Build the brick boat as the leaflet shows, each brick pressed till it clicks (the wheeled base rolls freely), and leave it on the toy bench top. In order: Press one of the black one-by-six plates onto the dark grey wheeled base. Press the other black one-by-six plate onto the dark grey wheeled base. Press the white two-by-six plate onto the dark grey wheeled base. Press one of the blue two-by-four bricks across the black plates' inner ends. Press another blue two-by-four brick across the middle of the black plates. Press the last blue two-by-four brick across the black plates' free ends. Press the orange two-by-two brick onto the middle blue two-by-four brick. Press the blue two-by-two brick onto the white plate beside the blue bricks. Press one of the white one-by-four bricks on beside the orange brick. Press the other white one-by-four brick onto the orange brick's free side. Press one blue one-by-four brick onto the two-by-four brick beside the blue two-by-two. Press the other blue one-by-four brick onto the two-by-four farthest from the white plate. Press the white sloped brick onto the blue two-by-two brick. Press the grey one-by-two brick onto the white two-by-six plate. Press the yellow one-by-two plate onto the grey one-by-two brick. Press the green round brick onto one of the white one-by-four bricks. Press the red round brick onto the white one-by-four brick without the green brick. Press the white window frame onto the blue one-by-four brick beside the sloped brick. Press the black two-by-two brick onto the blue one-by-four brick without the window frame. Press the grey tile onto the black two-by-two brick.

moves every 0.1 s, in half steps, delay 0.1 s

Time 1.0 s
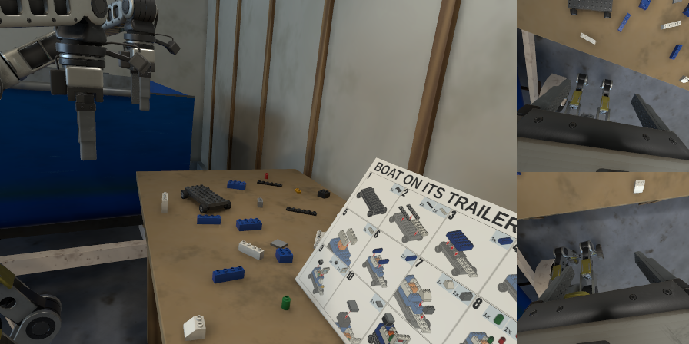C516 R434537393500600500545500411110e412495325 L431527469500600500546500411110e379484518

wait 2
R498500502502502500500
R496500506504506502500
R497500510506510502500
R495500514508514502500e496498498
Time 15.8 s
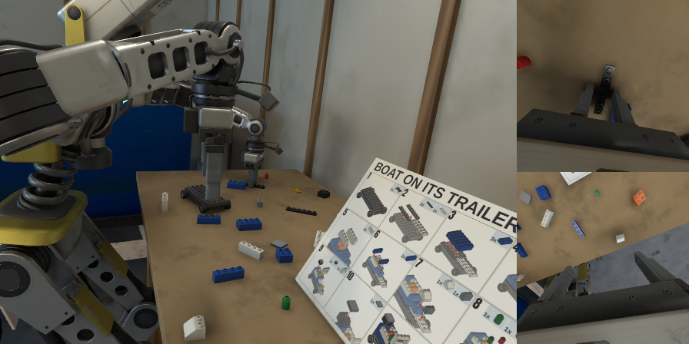C516 R485546389500600500519500402110e445510332 L502602567500600500477500403034e434524577

Le500496500
hold
hold
hold
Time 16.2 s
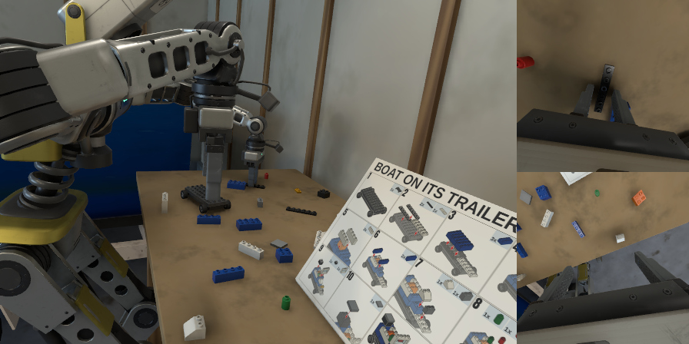C516 R485546389500600500519500402110e445510332 L502601567500600500477500403034e434524577

L500500500500500500466
hold
hold
hold
hold
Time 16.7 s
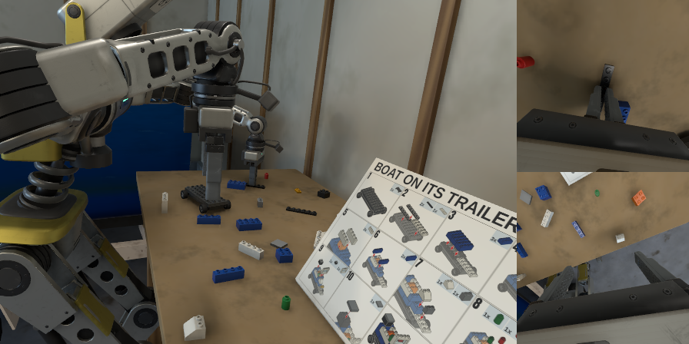C516 R485546389500600500519500402110e445510332 L502601567500600500477500403009e434524577

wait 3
L498478494500502500500
L493454484500506500500
L479442455500516500500
L466446428500526500500
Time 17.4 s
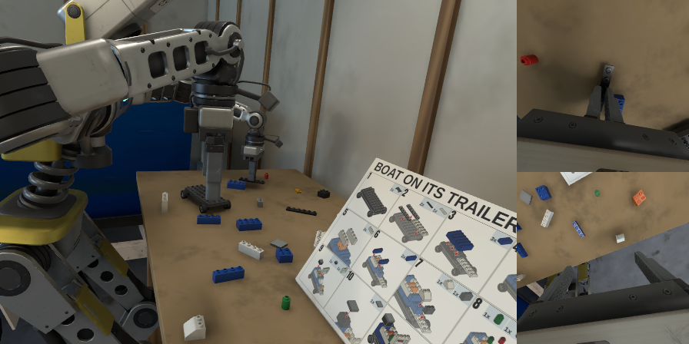C516 R485546389500600500519500402110e445510332 L500593562501600500471500404009e431521578

L459458408500534502500
L454474398500538502500e498484500
L452486393500540500500e508486496
L450494393498538500500
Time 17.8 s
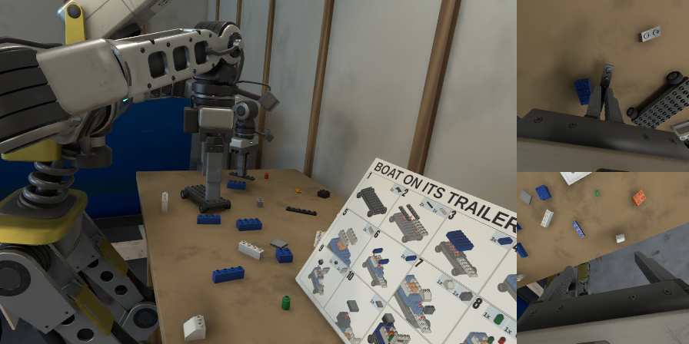C516 R485546389500600500519500402110e445510332 L490586540501600501446501416009e430517579

L450502395498538502500
L452506399500538502500
L461508412500532500500
L470510432498524500500
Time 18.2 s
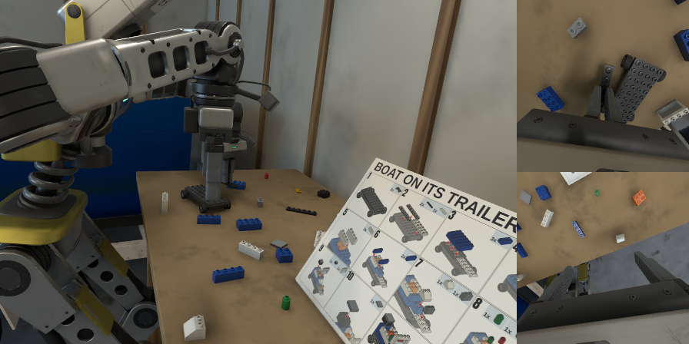C516 R485546389500600500519500402110e445510332 L481587521500600501427501432009e435518576

L479510455498516500500
L486508473498510500500e515496489
L493506486
L498504494500502500500
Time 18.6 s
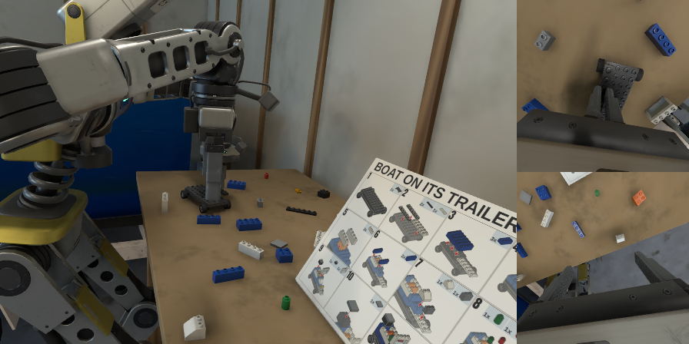C516 R485546389500600500519500402110e445510332 L476589512501600500420500441009e440518573

L500504498
hold
hold
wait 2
L500504500
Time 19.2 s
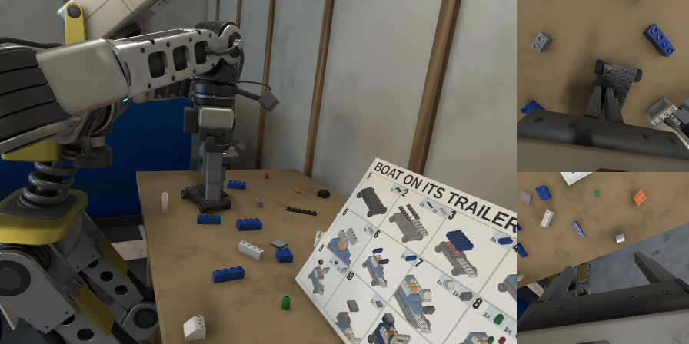C516 R485546389500600500519500402110e445510332 L476589511501600500419500441009e441518573

L500510500500500502500
L500510502
L500508502
L500506500
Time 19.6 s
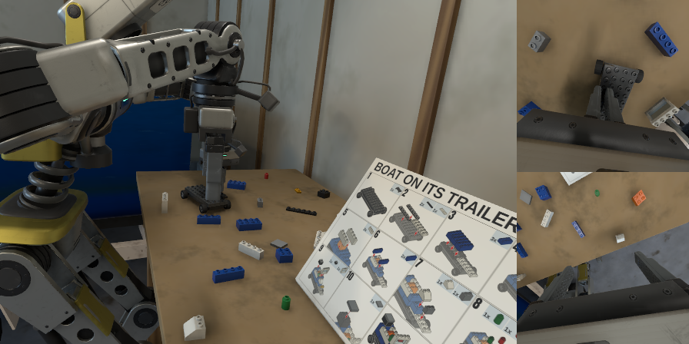C516 R485546389500600500519500402110e445510332 L476591512500600500419500441009e441519572

hold
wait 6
L500502498
L500504498
L500508500
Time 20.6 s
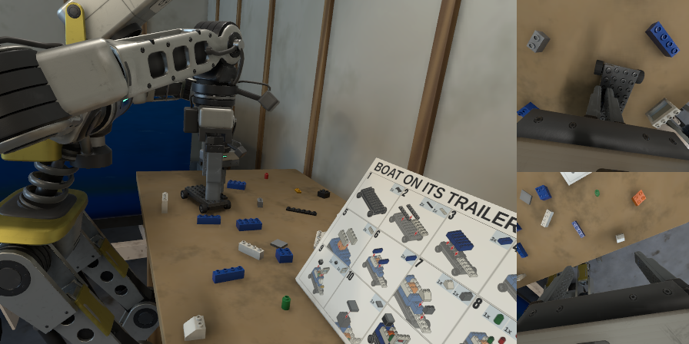C516 R485546389500600500519500402110e445510332 L476592511500600500419500441009e442519572

L500514500
L498520500
L496524502
L496526504
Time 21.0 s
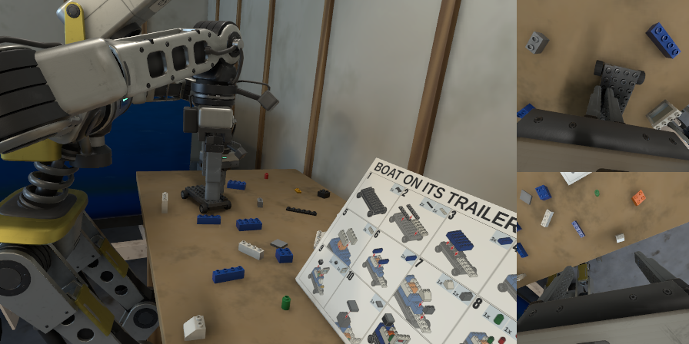C516 R485546389500600500519500402110e445510332 L476593511500600500419500441009e442520572

hold
hold
hold
L498512502
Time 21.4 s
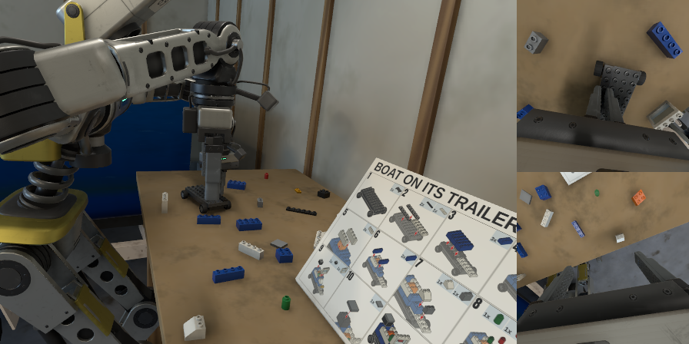C516 R485546389500600500519500402110e445510332 L476593511501600500419500441009e442520572

L498502500500500502513
L500500500
hold
hold
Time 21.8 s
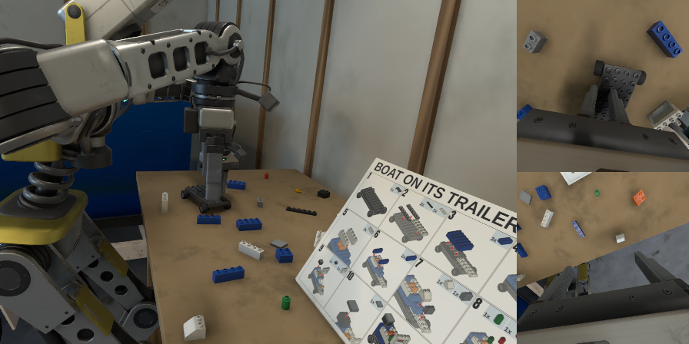C516 R485546389500600500519500402110e445510332 L476594511500600500419500441022e442520572

hold
hold
L514486499500496500500
L534472500498490498500
L568474502498480498500
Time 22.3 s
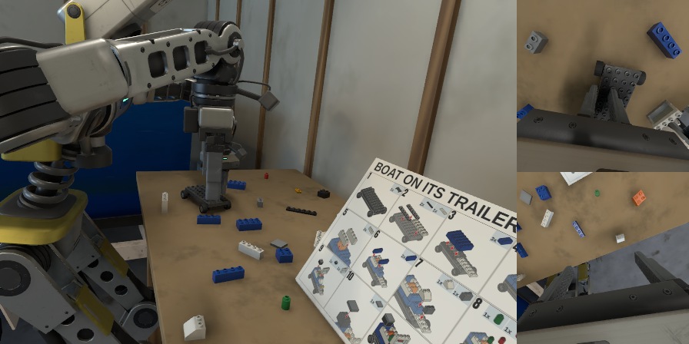C516 R485546389500600500519500402110e445510332 L479591511500600499420500439022e443519572

L598482502498470498512
L614488501498466496500e546492461
L616490503496466494500
L618492505498464494500
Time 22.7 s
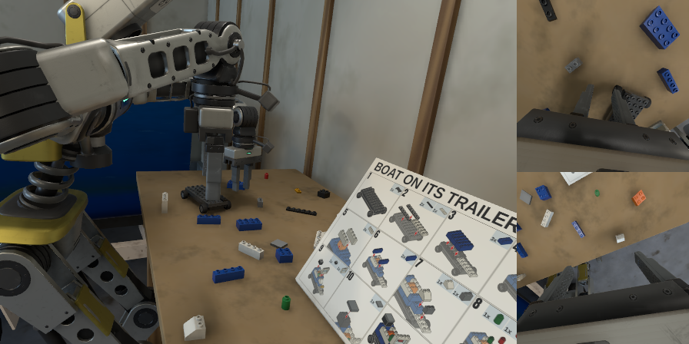C516 R485546389500600500519500402110e445511332 L500587511502600498436500423034e452518564

L618498505498464494500
L618502503498464494500
L614506503498466494500e554512425
L598512504500472496500
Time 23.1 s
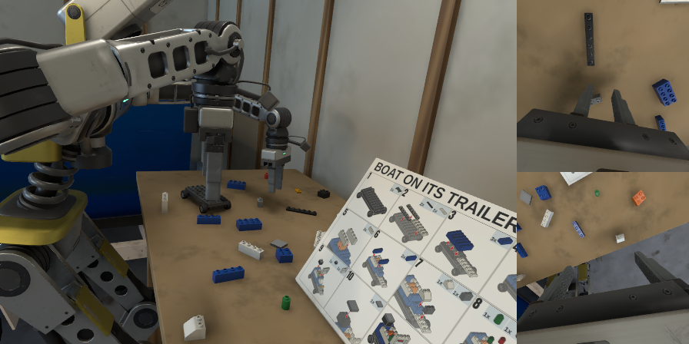C516 R485546389500600500519500402110e445511332 L523587512506600497456500410034e460521554

L580518503500476496500
L552520503500484496500
L528518502502492496500
L512514501
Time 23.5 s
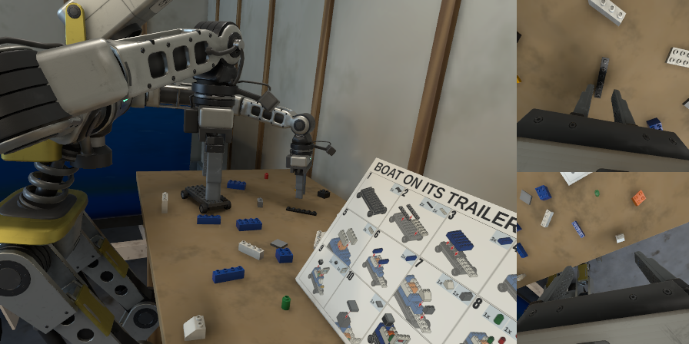C516 R485546389500600500519500402110e445510332 L541590512509600497474500404034e469525537

L506510500
hold
hold
hold
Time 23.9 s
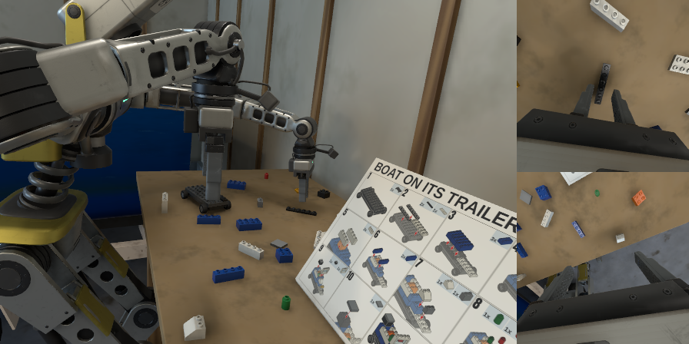C516 R485546389500600500519500402110e445510332 L542592512510600498474500403034e469526536

hold
hold
L498516502
L496530502498500500500
L496536502
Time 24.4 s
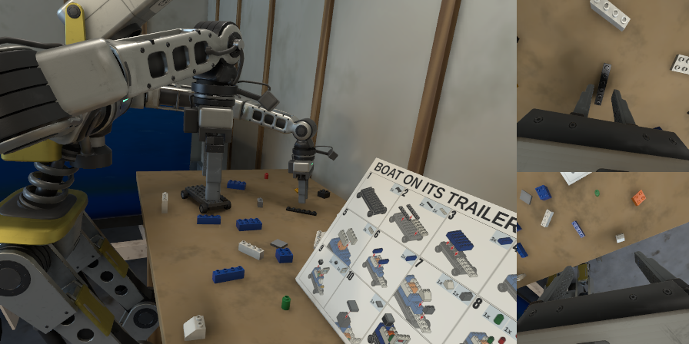C516 R485546389500600500519500402110e445510332 L542594513510600498474500403034e469527536

L498534500
L500524498
L500514500
hold
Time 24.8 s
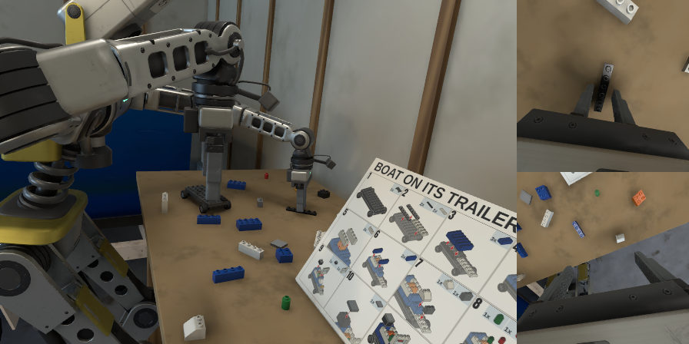C516 R485546389500600500519500402110e445510332 L542600513510599497474499403034e469531536

L500504500
L500502500500500500466
hold
hold
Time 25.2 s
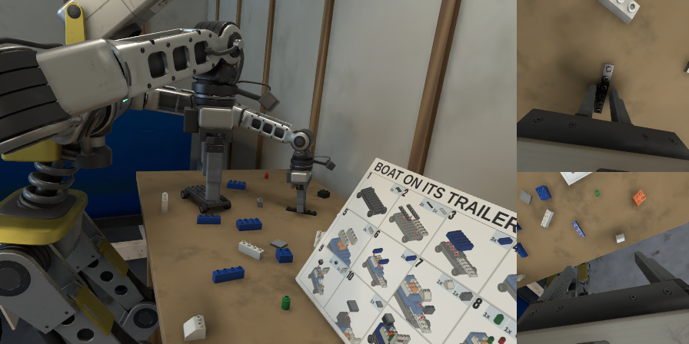C516 R485546389500600500519500402110e445510332 L542601513510599497474499403008e469531536

hold
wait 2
L484480499500504500500
L464460496500510500500e485464549
L435454492500516500500
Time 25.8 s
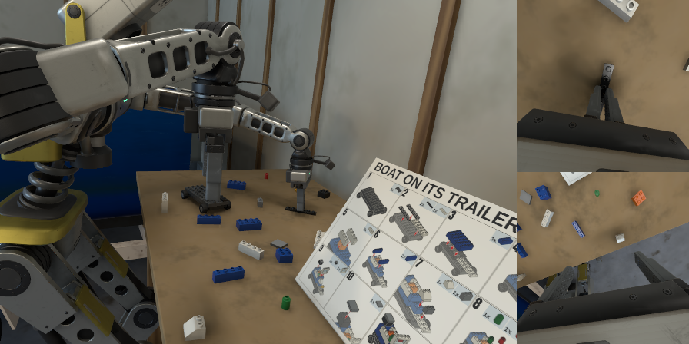C516 R485546389500600500519500402110e445510332 L539598513510599497472500404009e467527541

L409462489500522502500
L393468488500528502500
L381470485500532500500e444470573
L373474483500534500500e444474565
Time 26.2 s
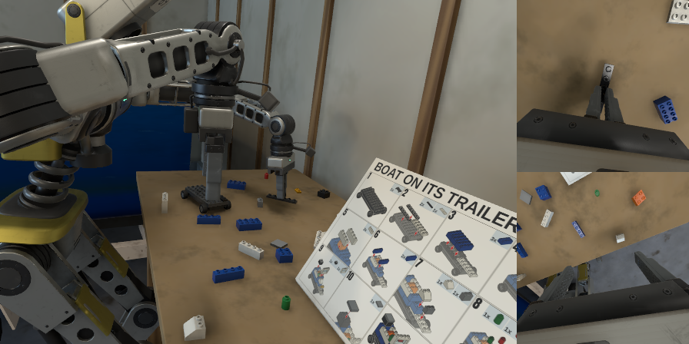C516 R485546389500600500519500402110e445510332 L519590510510599496455500411009e456520559

L369480484500534502500e443482557
L369484484500534502500e447484547
L367490484500534504500
L377496485500532502500
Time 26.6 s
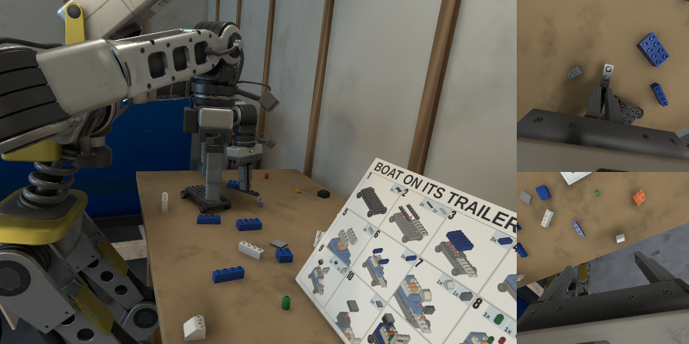C516 R485546389500600500519500402110e445511332 L490585507509599493434501425009e444517570

L391504486500530502500
L417512491500522502500
L448516493500514502500
L472516496500508502500
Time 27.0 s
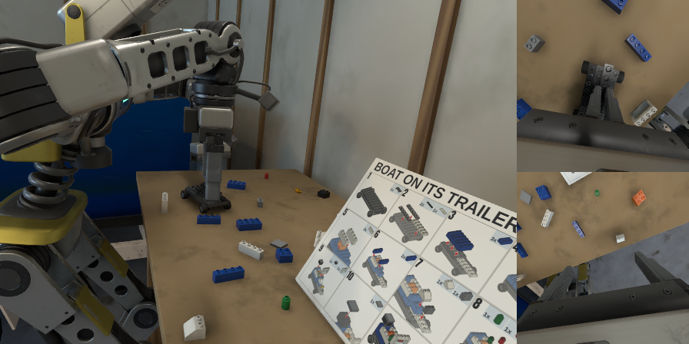C516 R485546389500600500519500402110e445510332 L470586505507599492421501438009e438518574

L488512499
L498508500
hold
hold
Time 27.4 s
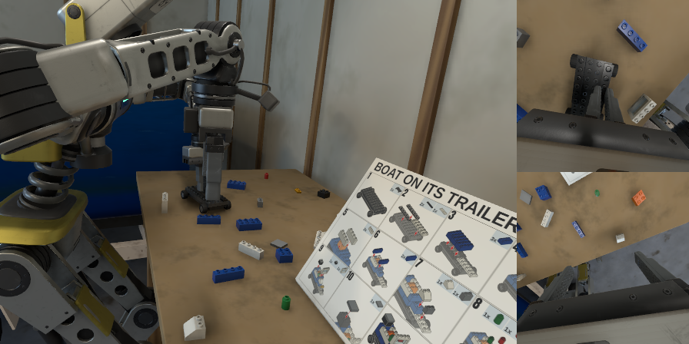C516 R485546389500600500519500402110e445510332 L466589504506600492419500441009e438520575

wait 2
L500504500
L500510500498502498500
L500510498
L500508500
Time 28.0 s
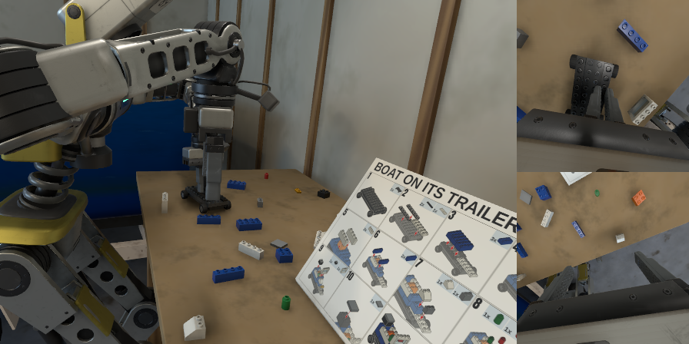C516 R485546389500600500519500402110e445510332 L466590504506599491419500442009e438520575

L500506500
hold
hold
hold
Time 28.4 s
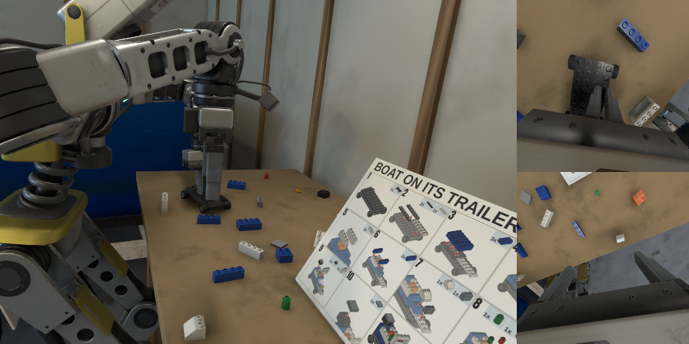C516 R485546389500600500519500402110e445510332 L466591504506599491419500442009e438521575

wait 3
L502500500
L502502500500498500500
L502506500
L500508500
L500512500e504498498
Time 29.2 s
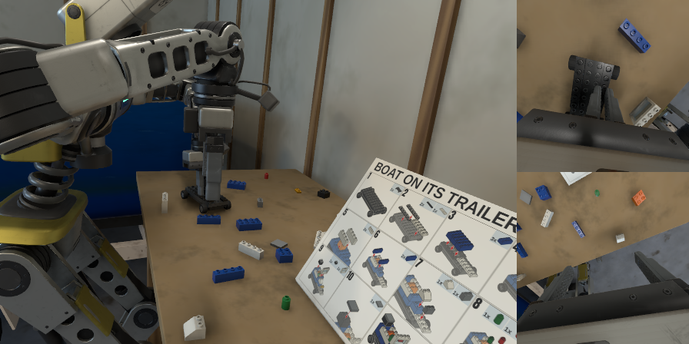C516 R485546389500600500519500402110e445510332 L467592504507599491419500441009e438521575

L498520502
L496524504
L498524504
hold
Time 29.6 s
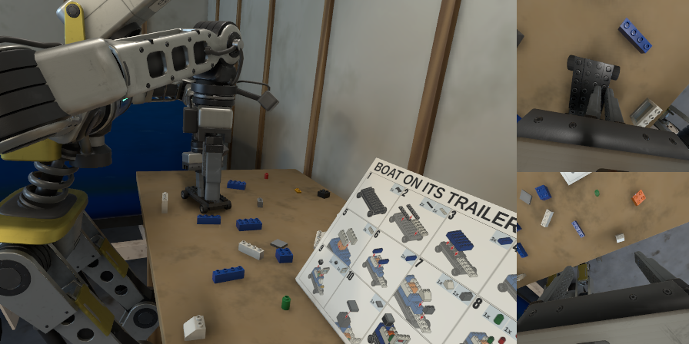C516 R485546389500600500519500402110e445510332 L467593504508599491419501441009e438521575

hold
hold
L498512502
L500504500502500504513
L500502500
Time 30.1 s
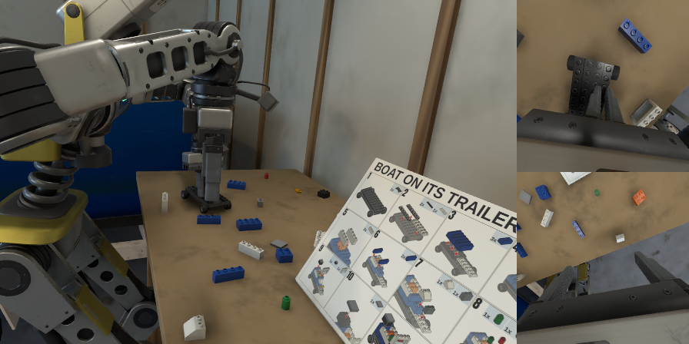C516 R485546389500600500519500402110e445510332 L467593504507599491419500441009e438521575

L500502500
hold
hold
hold
L500474504
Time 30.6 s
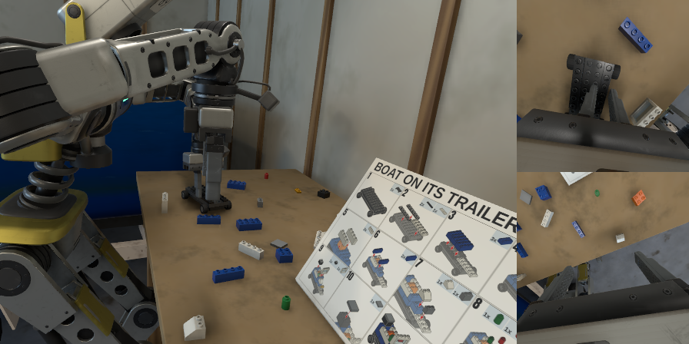C516 R485546389500600500519500402110e445510332 L467593504506599491419500441022e439521574

L498448508500500500540
L495422518502500502540
L494402528504500502540
L494392532504500502535
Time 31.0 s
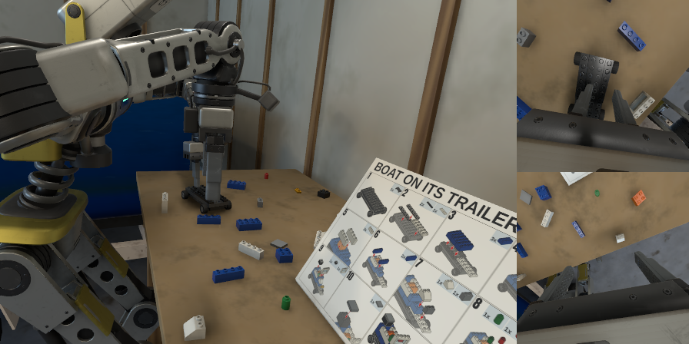C516 R485546389500600500519500402110e445510332 L466583506506600492419500441051e435516576

L494390532504500504500e463452510
L494388534504500506500e466450504
L492388537506500504500
L492390537506500504500
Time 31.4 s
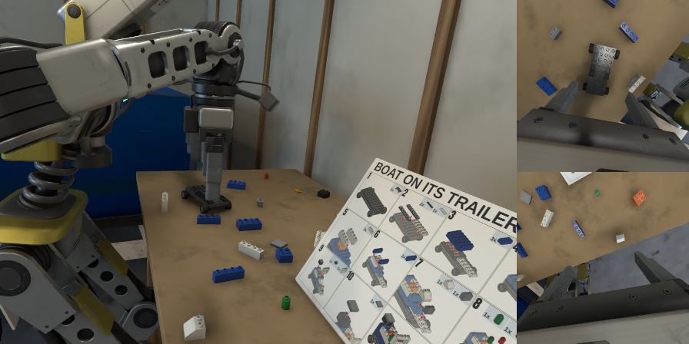C516 R485546389500600500519500402110e445510332 L465555515503600496419500441086e425504579

L494394534504500504500
L494410528504500504500
L495430524
L497454518502500502500
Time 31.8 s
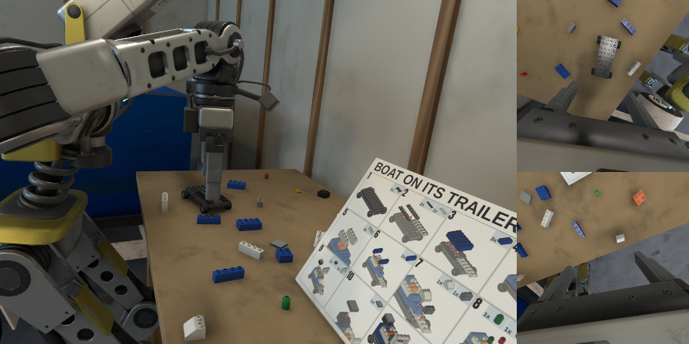C516 R485546389500600500519500402110e445510332 L463534522501600499419500441086e422499578

L499472510502500502500
L500486506
L500494504
hold
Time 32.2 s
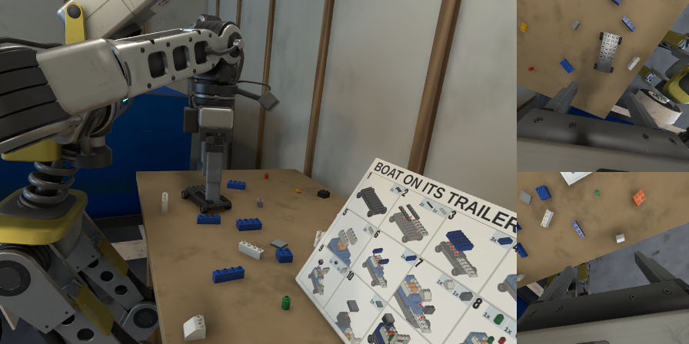C516 R485546389500600500519500402110e445510332 L463528524500600500419500441086e422498578

hold
L500500500
hold
B499500501
B494500509
B484500523
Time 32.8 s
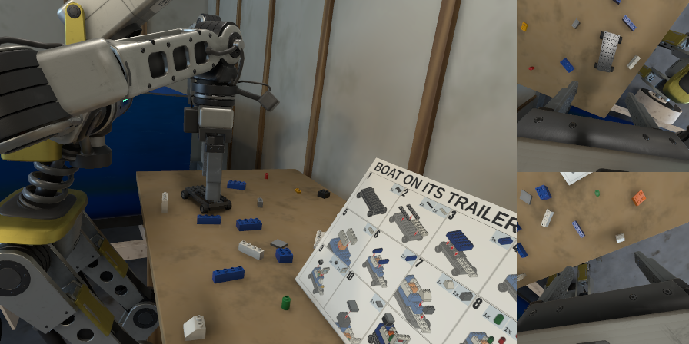C516 R485546390500600500520500402110e445510333 L461528524500600500420500441086e419498578

B473499539
R498498502 L496500500500498500500 B463498553
L496500500 B457498562
B454497567
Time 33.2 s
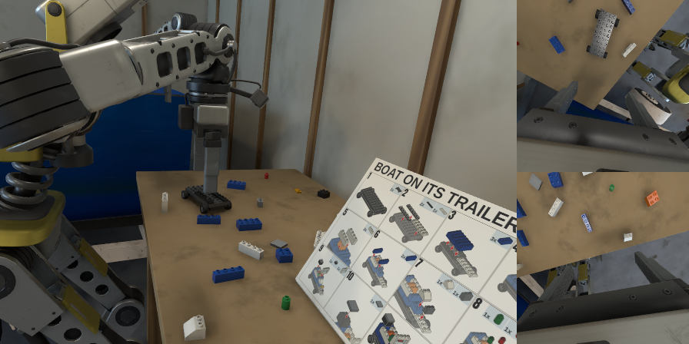C516 R480546399500600500532500405110e448510336 L440528529500600500428500430086e397498577

B455497567
B458497562
B463498554
B471499542
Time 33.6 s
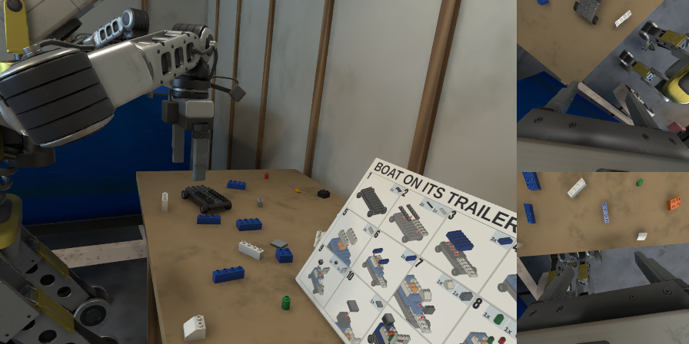C516 R471546410500600500550500414110e451510342 L405528530500600500443500418086e353498569

L502500500 B482500527
R502502500 B494500511
R502502498 L506500502 B503500508
B510500519
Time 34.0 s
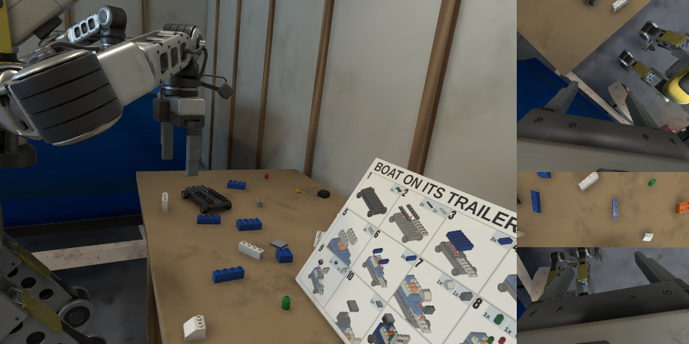C516 R467546414500600500556500417110e453510345 L393528529501600500449500414086e334498562

R500500502 B515500535
L498502502 B519501548
B523501559
R500500502 B526502566
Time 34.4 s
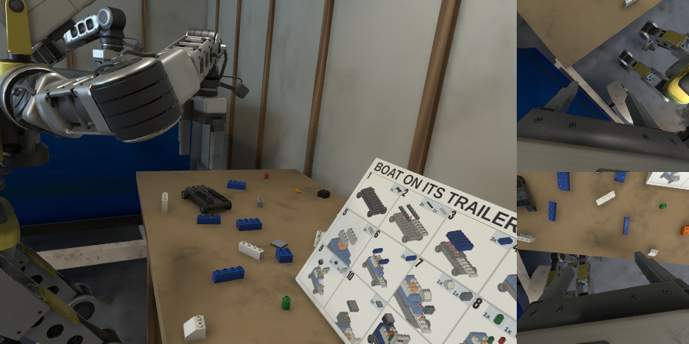C516 R475546431500600500566500425110e466510358 L389528536500600500460500408086e328498562

B527502570
R500500502 B527502571
L498500500 B527502569
B525501563
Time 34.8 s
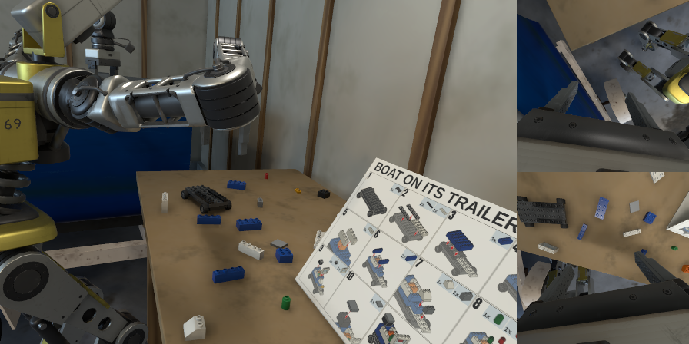C516 R483546463500600500580500440110e490510390 L376528547500600500481500402086e311498560

B521501555
B517501544
B512501531
R500500498 L502500500 B506500516
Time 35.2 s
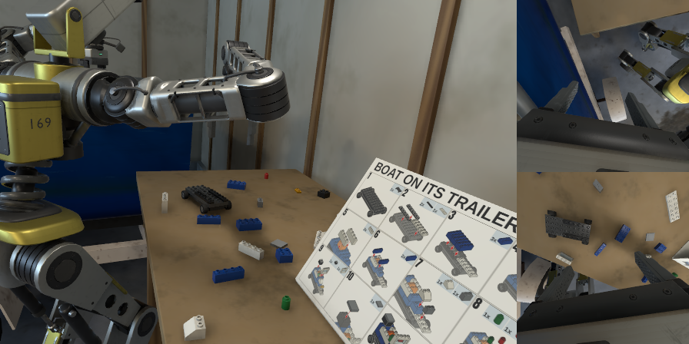C516 R485546489500600500589500455110e505510423 L365528555500600500497500400086e297498555

R502500496
L502498498
hold
hold
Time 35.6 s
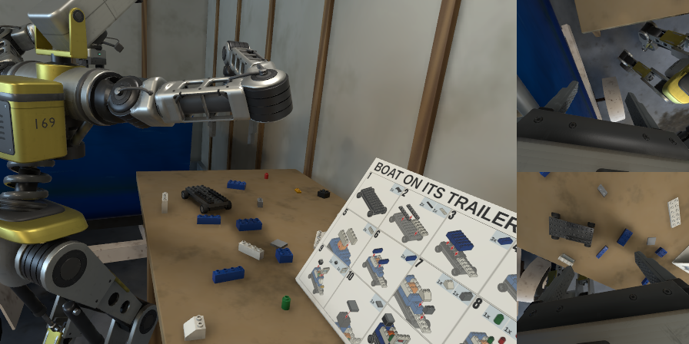C516 R485546490500600500589500455110e506510423 L365528555500600500498500400086e297498555

R520510491500498500460
R545522479500496500460
R568540470500494500460
R582552463500492500479e483572457 Le500500500
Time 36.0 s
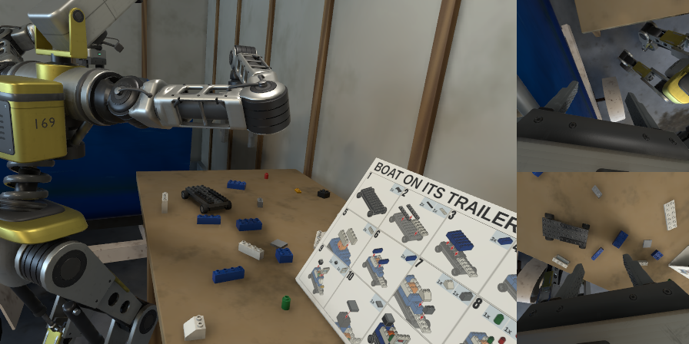C516 R494551486500600500591500458058e505520418 L365528555500600500498500400086e297498555

R590560459500490500500e477558455
R594564457500490498500e473544455
R594564459500490498500e476528461
R592564459500490498500e480514471
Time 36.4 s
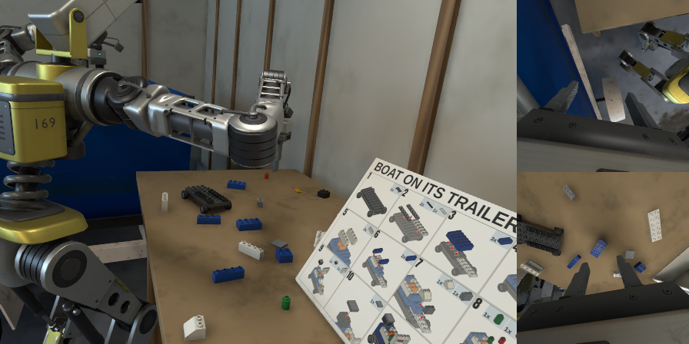C516 R514565477499600500594501465050e499530409 L365528555500600500498500400086e297498555

R592566459500490498500e485512479
R594566459500490498500
R592568461500492498500
R588566463500492498500
